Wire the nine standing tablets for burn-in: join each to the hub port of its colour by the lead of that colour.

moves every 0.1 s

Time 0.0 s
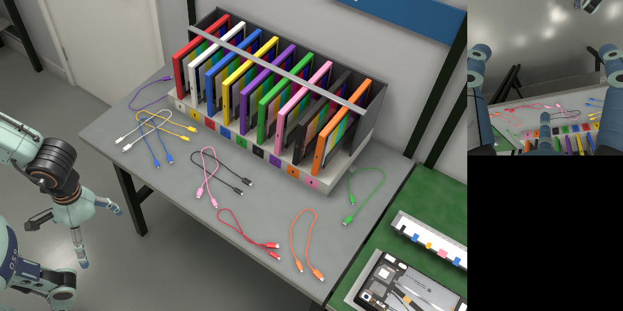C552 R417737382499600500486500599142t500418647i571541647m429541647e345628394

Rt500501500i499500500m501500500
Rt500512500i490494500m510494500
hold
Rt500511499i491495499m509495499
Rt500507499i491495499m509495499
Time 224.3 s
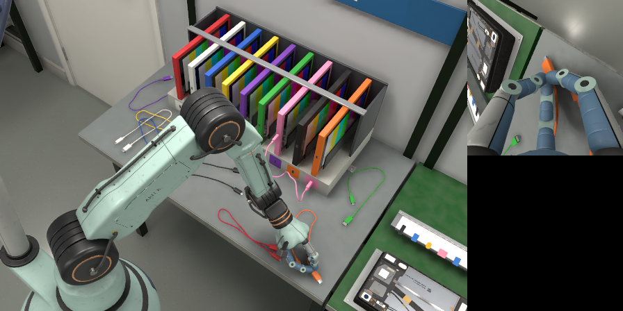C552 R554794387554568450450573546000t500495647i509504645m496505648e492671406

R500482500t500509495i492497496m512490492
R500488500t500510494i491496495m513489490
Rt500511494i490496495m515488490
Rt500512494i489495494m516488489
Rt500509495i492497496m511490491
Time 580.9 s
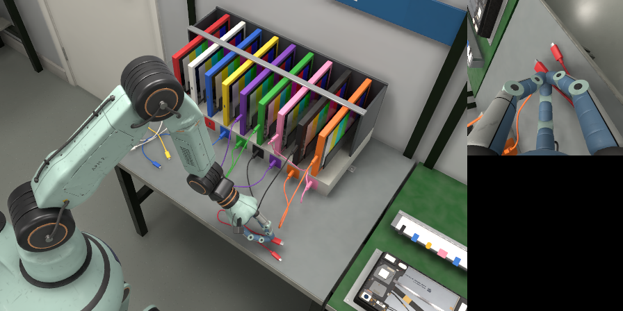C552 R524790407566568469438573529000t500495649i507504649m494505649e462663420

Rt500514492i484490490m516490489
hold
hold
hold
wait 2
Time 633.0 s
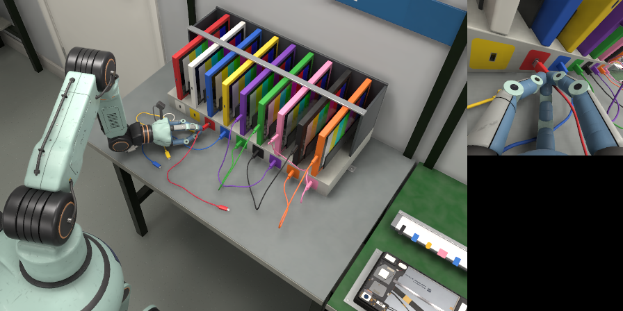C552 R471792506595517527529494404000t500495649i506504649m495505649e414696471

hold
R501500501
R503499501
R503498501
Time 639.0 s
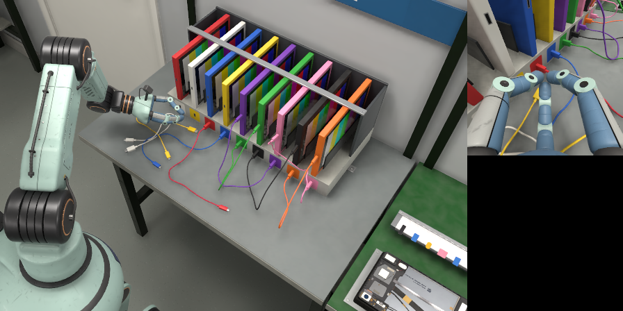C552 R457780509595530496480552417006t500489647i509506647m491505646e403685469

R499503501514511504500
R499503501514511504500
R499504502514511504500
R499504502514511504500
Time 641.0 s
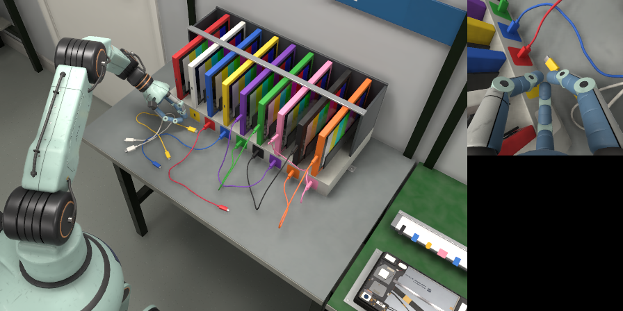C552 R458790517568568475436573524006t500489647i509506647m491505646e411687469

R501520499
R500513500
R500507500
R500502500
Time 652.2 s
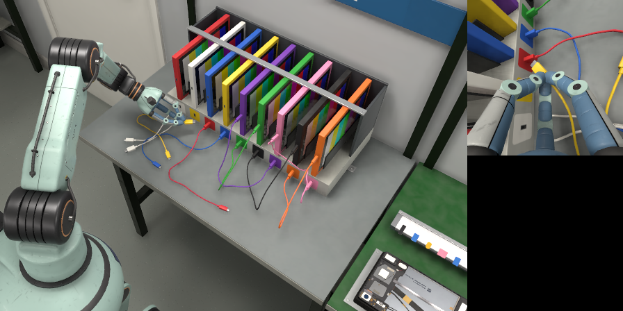C552 R457785511582552476443578474000t500494648i506503649m494503649e407686469

R498497498487489496500
R499497499487489497500
R499496499486489496500
R499496499486489496500
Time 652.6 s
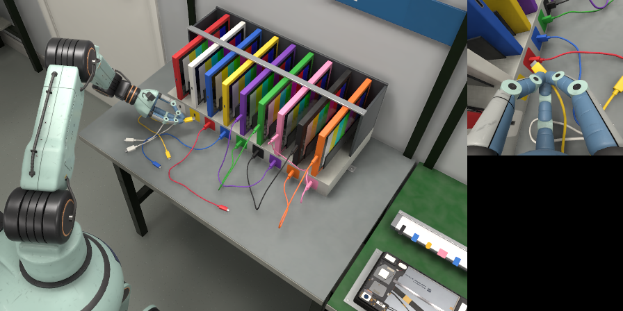C552 R457783510588543481453573449000t500494648i506503649m494503649e405687470

R499497499487489497500
R499496499487489497500
R498495499487489496500
R498495500486489496500
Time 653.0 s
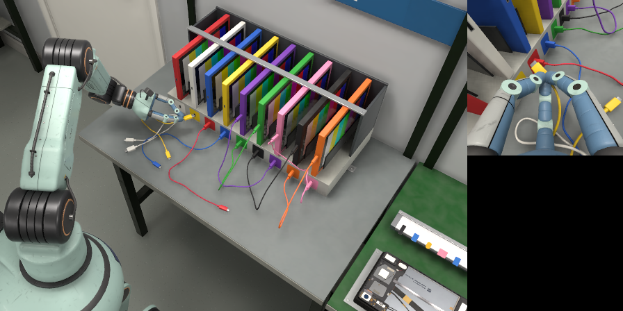C552 R456781510593535488467562429000t500494648i506503649m494503649e403687470

R499496500486490496500
R499496499486490496500
R499497499487490496500
R499498500487490496500
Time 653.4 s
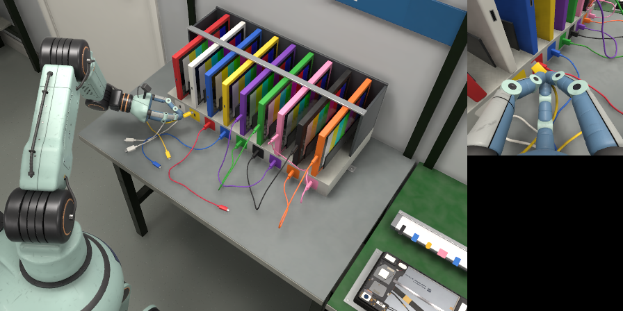C552 R456779510596528496483547413000t500494648i506503649m494503649e402686470

R498499500486489496500
R498501499486490496500
R499503499486490496500
R499506500486490496500
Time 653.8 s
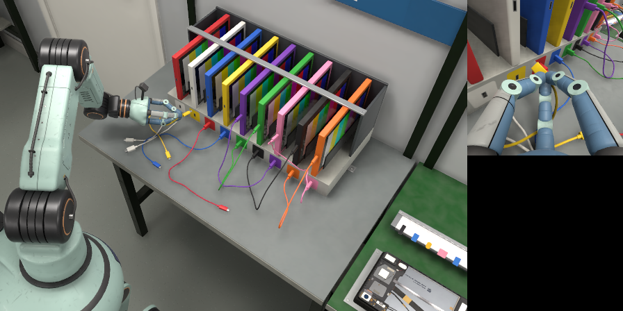C552 R455780510597523506499528404000t500494648i506503649m494503649e401687470

R498508499487490496500
R498510499487489495500
R499512499486489495500
R499514499487490495500
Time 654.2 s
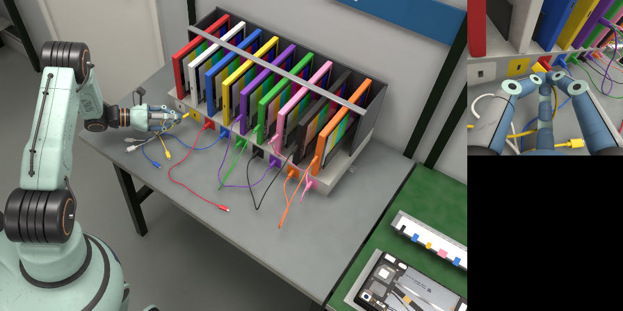C552 R455784510597518517516507402000t500494648i506503649m494503649e401690471

R499513499489492496500
R499511500492494497500
R503510503496496498500
R506510505
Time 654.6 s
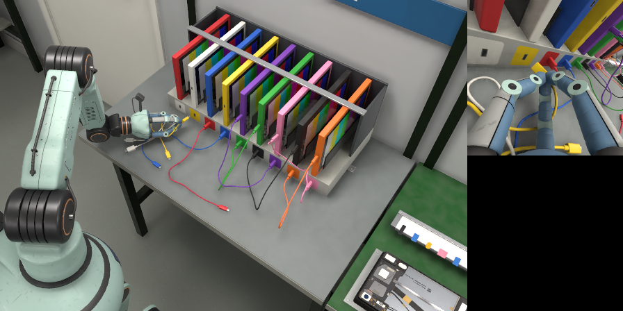C552 R455789511596516524526494404000t500494648i506503649m494503649e401695472

R506507505500500500500
R504504504
R502502502
hold
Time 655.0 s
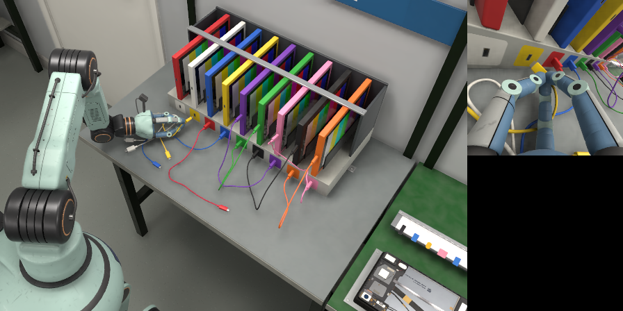C552 R456791512596516524526494404000t500494648i506503649m494503649e403698473

hold
hold
hold
hold
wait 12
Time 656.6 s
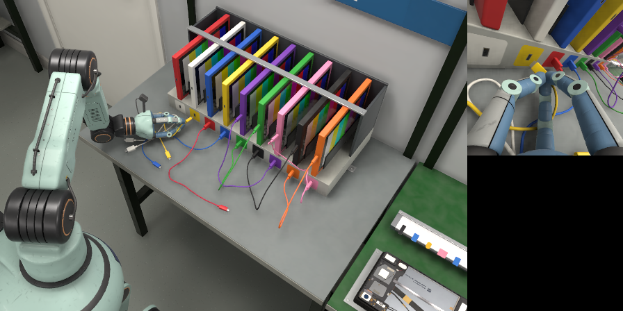C552 R456791512596516524526494404000t500494648i506503649m494503649e403698473

hold
hold
hold
hold
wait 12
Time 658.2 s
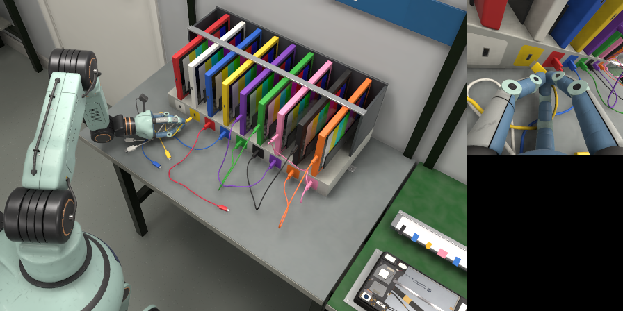C552 R456791512596516524526494404000t500494648i506503649m494503649e403698473

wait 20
R499496499
R498492497
R498491497503502501500
R500491499507505503500
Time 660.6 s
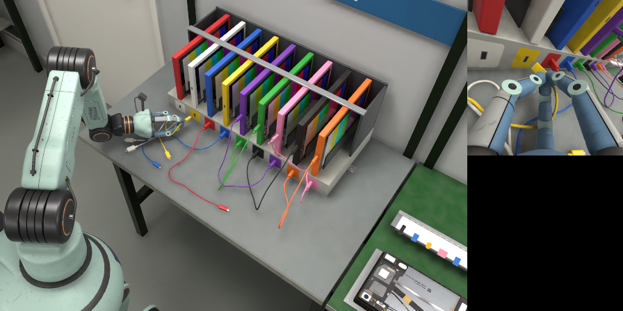C552 R456788511596516524525496403000t500494648i506503649m494503649e402695472

R501490500510508504500
R501489499512510504500
R500489500514511505500
R500491500514510505500
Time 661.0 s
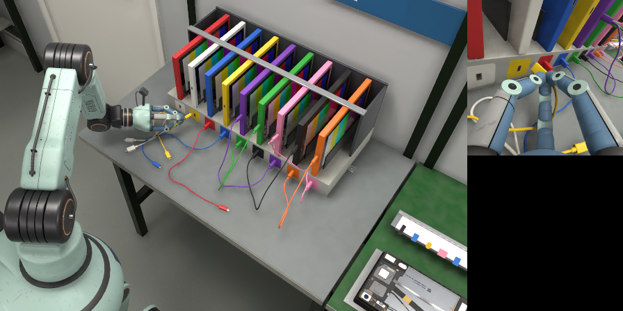C552 R456784511597519513511515402000t500494648i506503649m494503649e402691471

R501494499514510504500
R501496499514510504500
R500497499514510504500
R500499499514510504500
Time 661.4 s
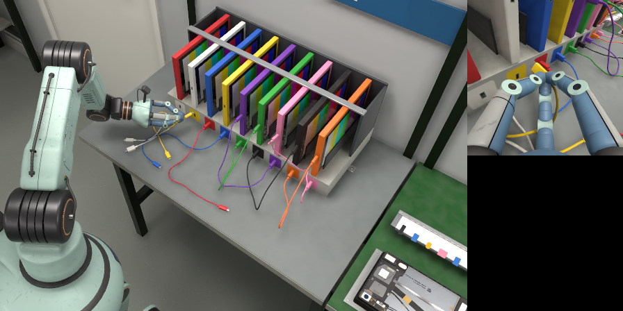C552 R457782510597524504495535407000t500494648i506503649m494503649e402689470

R501501499514511504500
R501503499514511504500
R501504499514511504500
R500505499514511504500
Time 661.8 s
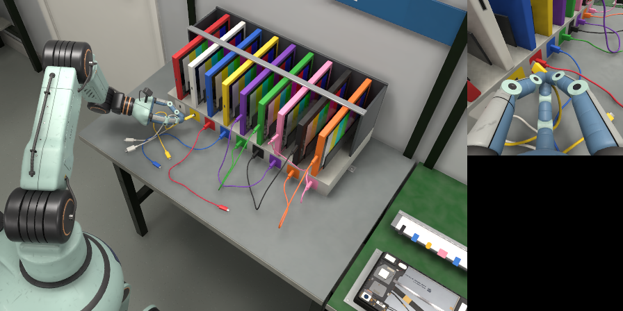C552 R457783510595530493478554419000t500494648i506503649m494503649e402689471

R500505499514510503500
R501504499514510503500
R501503499513511504500
R501503500513511504500
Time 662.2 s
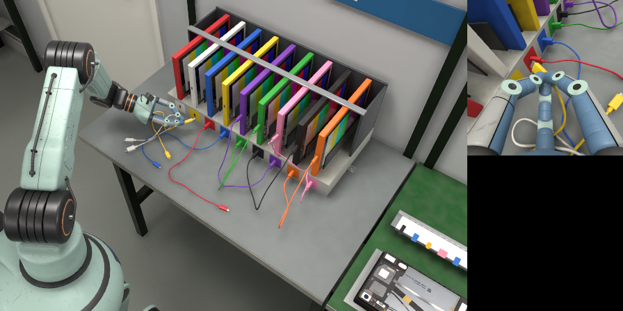C552 R457785509592537485463567436000t500494648i506503649m494503649e404689471

R500503500514511503500
R500502500514511503500
R500502500513511503500
R500502500513511504500
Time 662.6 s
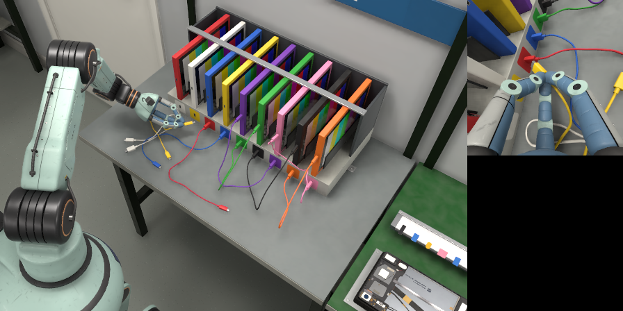C552 R457787509587545479451576458000t500494648i506503649m494503649e405689470

R500502500513511504500
R501501501514512503500
R501501501514512503500
R500502501513512503500
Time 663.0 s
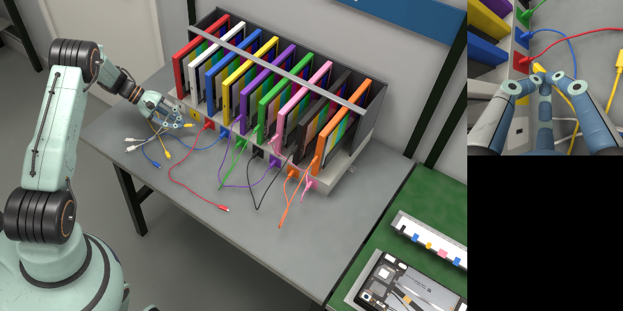C552 R457788509580554474442580484000t500494648i506503649m494504649e407687469

R500503501513512503500
R500504501513512504500
R500504501512512504500
R500506501512512503500
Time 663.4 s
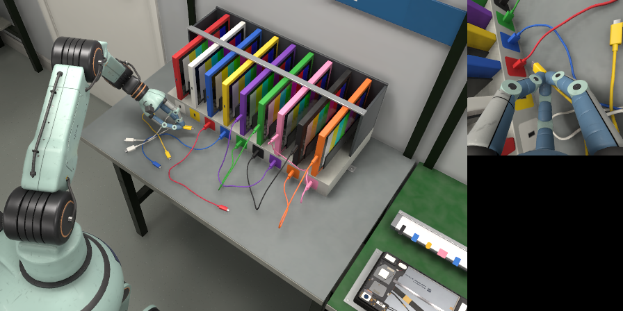C552 R456789509572563471437577510000t500494648i506503649m494504649e410686469

R500506501510510502500
R500506501508508502500
R501509500
R501513500501501501500
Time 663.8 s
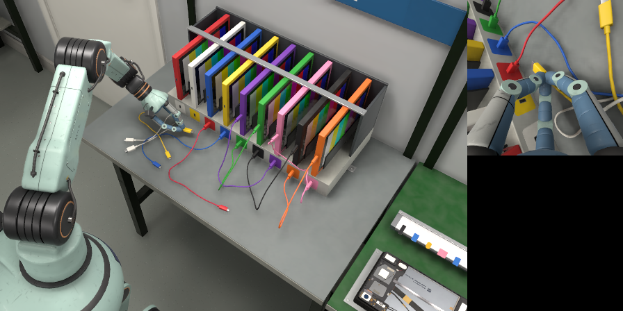C552 R456793509567568471437573526000t500494648i506503649m494504649e411686469

R500513500
R499510500
R499505500
R500502500
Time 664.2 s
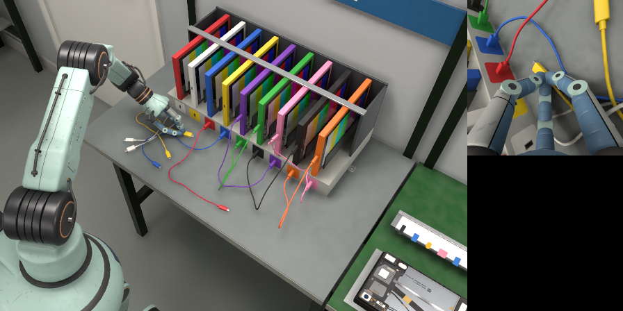C552 R456797509567568471437573526000t500494648i506503649m494504649e412689470

hold
hold
hold
hold
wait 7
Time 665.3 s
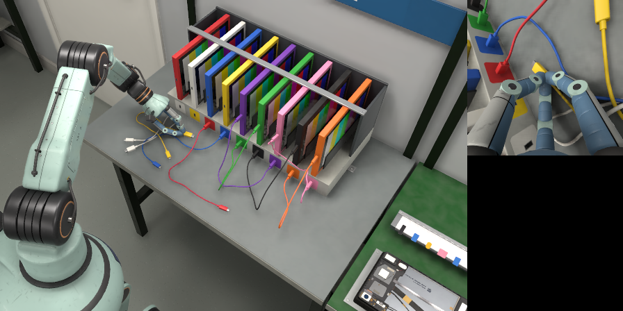C552 R456797509567568471437573526000t500494648i506503649m494504649e412690470

hold
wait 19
R500501500t500512494i485491491m515491491
Rt500505496i492495494m508495494
R499500500t500496498i502501497m498501497
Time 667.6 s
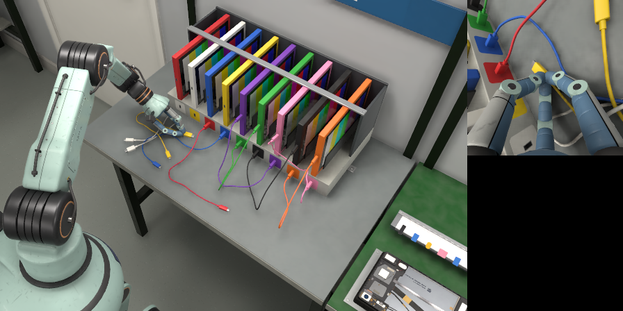C552 R456797509567568471437573526000t500493648i506503648m494503648e412690470

R498498500t500492498i507504498m493504498
R498496501m493504499
R498494501i506504499m494504500
Ri502502500m497502500
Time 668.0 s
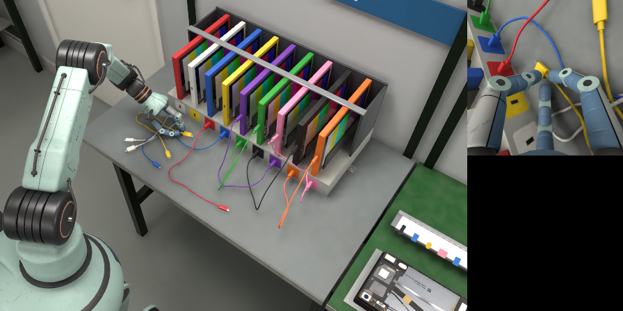C552 R455796510567568471437573526013t500486646i513507646m487507646e411689470

R499499500m500501500
hold
Rm501500500
Rt500501500
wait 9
R501500499500497500500
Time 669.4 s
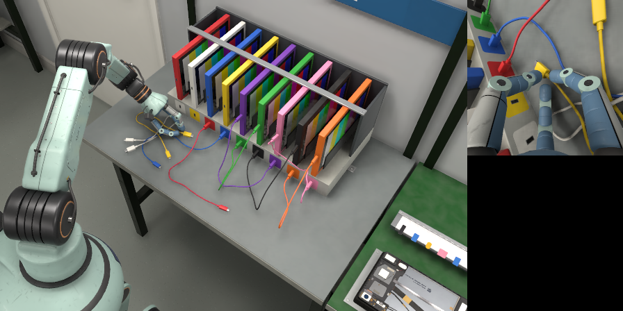C552 R455796510567568471437573526013t500487646i513508646m488508646e411688469

R502499498501493500500
R502498496501490501500
R502499496500489501500
R503500497500492501500
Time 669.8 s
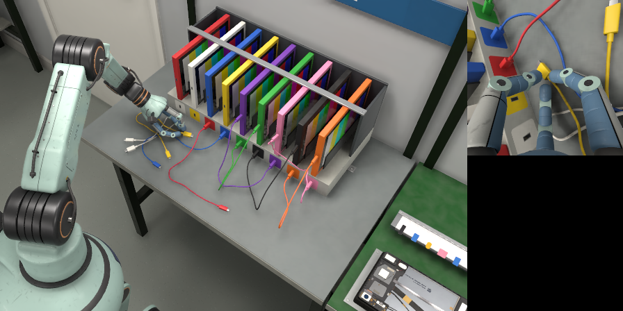C552 R456795508570569481433572517013t500487646i513508646m488508646e411683467

R503502498500496501500
R503503499
R502504499
R501504500
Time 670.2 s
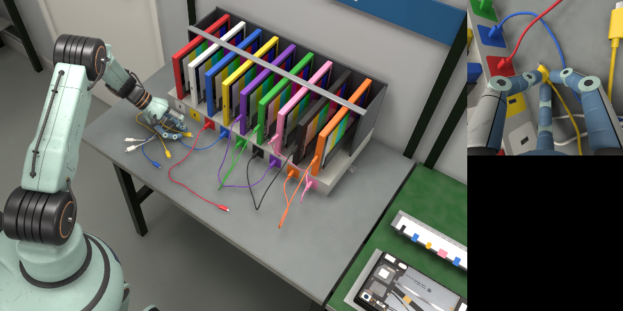C552 R457797508569570483432572516013t500487646i513508646m488508646e412683467

R501503500
R500503500
R500503500
R500503500
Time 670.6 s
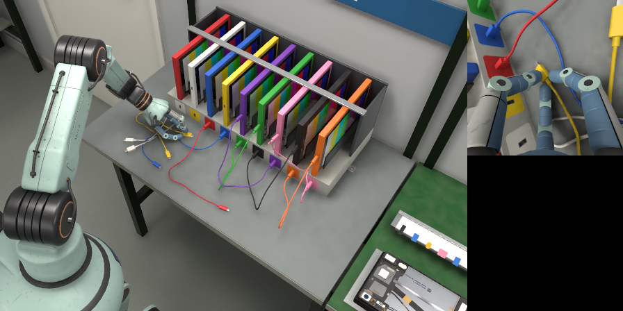C552 R458798508569570483432572516012t500487646i513507646m488507646e412684467

R500503500
R500500500
hold
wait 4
Rm500500501
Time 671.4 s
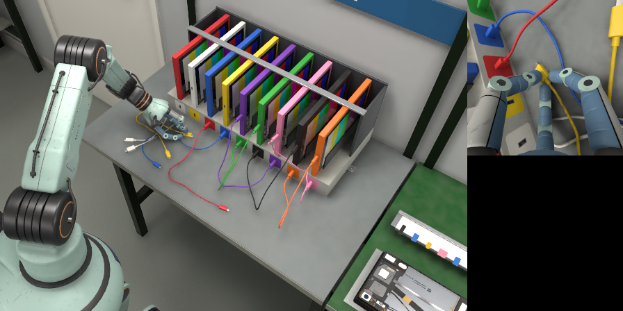C552 R458798508569570483432572516012t500487646i513507646m488507646e412684467

R500501500500500499500t500504500i496498500m503498500
R499502501m504498500
R499503501t500504500m504498500
Rt500504500i496498500m504498500
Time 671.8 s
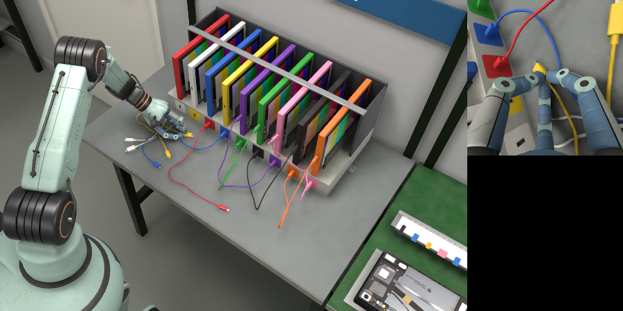C552 R457798508570569483433572516004t500490647i510504646m491504646e412685468

R500502500t500504500i496499500m504499500
Rt500499500i495499500m505498500
Ri494499500m501501500
Rt500508496i491497495m509497495
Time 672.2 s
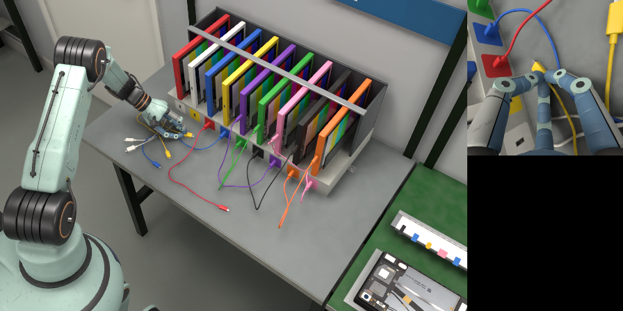C552 R457798508570569483433572516002t500489647i508502647m492502647e412685468

hold
hold
hold
hold
R500499500
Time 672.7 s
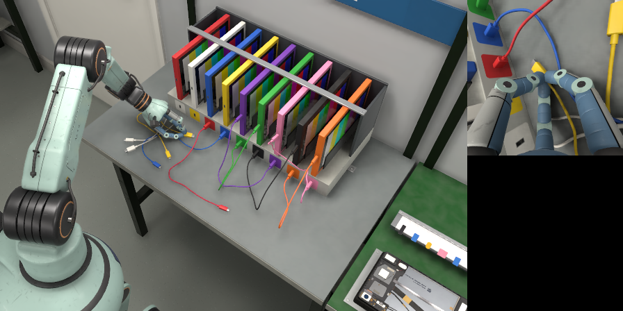C552 R457798508570569483433572516001t500492647i508503647m492503647e412685468

R500496500
R500491500
R500487500
R500483500
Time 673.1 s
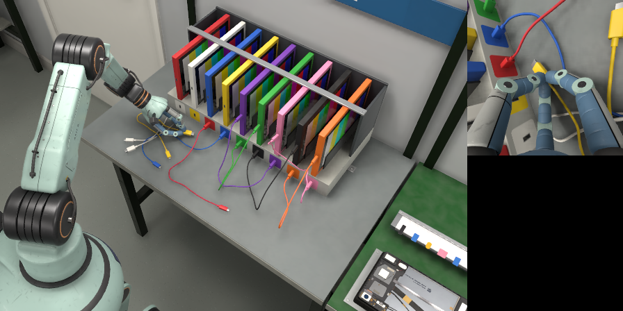C552 R457794508570569483433572516001t500493646i508504647m492504647e412682467

R500481500
R500488500
R500496500
hold
hold
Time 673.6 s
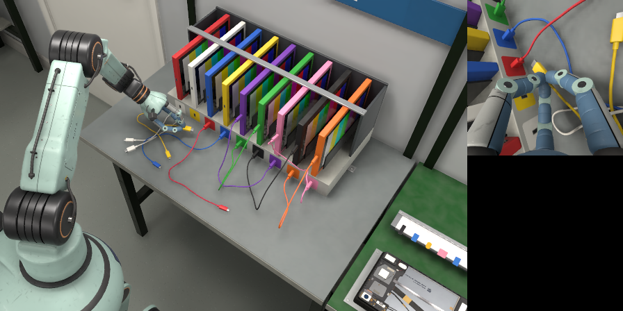C552 R457790508570569483433572516001t500493646i508504647m492504647e411678465

R500496500
R500493500
R500495500497497499500
R500498500494494498500
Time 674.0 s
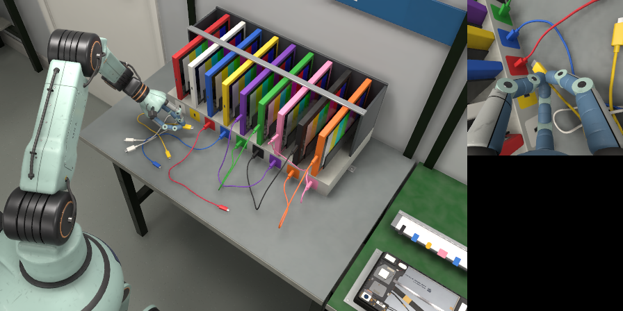C552 R457788508571568483433573512001t500493646i508504647m492504647e411677465

R499499499490491497500
R499499499488489496500
R499498499487488495500
R499497499486488495500
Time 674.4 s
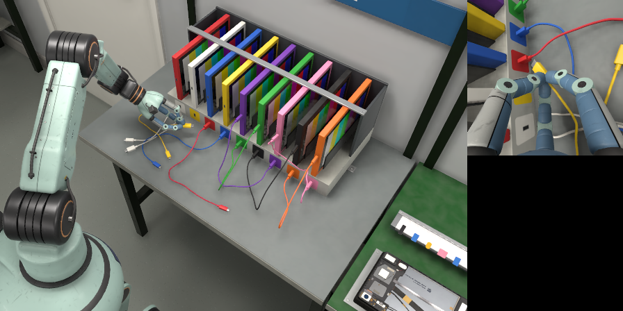C552 R457787508578561484437577487001t500493646i508504647m492504647e409679466

R499497499486488496500
R499497500487489496500
R499496500487489495500
R499497500486488495500
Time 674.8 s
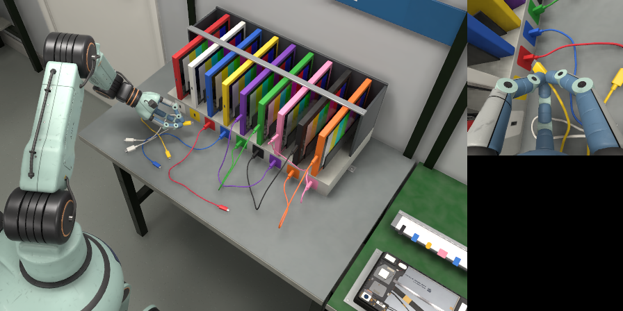C552 R457785508584552486447576462001t500493646i508504647m492504647e407681467

R499497500486489495500
R499497500486489495500
R499496500486489495500
R499496500486489496500
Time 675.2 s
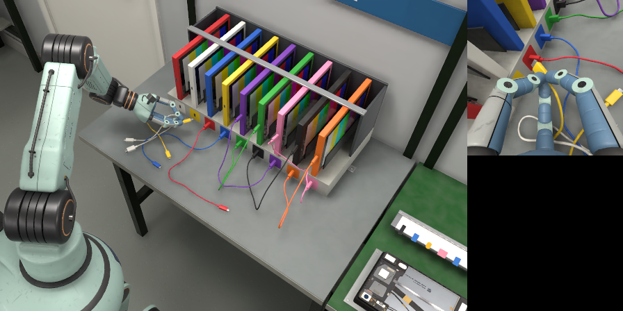C552 R457783508589544491460568438001t500493646i508504647m492504647e405682468

R499495500486489496500
R498495500485489495500
R498496501486490495500
R499496501486490495500
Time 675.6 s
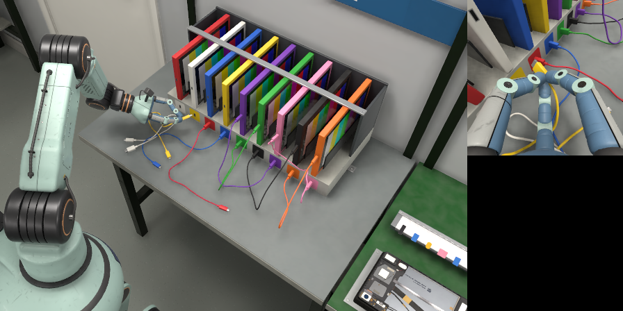C552 R456781509593536497476555420001t500493646i508504647m492504647e403683468

R499496501486490495500
R499497500485490495500
R499499501485490495500
R499500501486490495500
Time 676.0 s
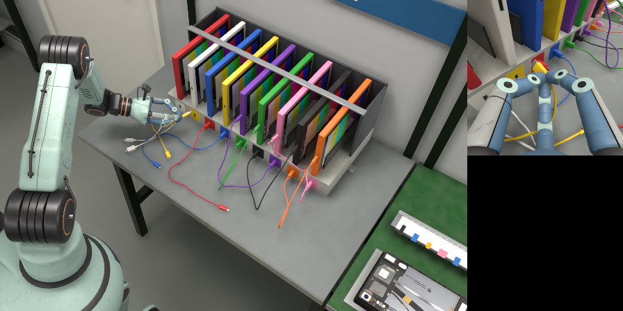C552 R456780509596529504493536407001t500493646i508504647m492504647e402684468

R498502501486490495500
R498505501486490494500
R498508501485490494500
R499510500485490494500
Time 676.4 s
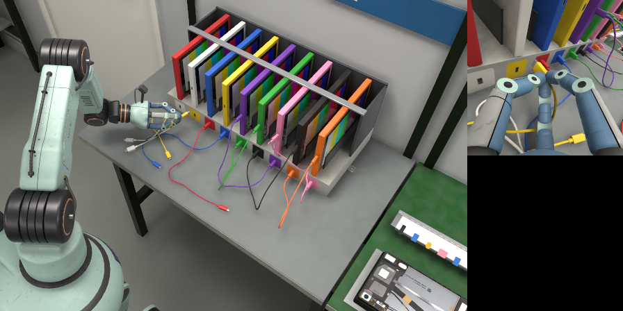C552 R455782510597523513510515402001t500493646i508504647m492504647e401687470

R499512500486490494500
R499514500487490494500
R499513500489492495500
R499511501492494496500
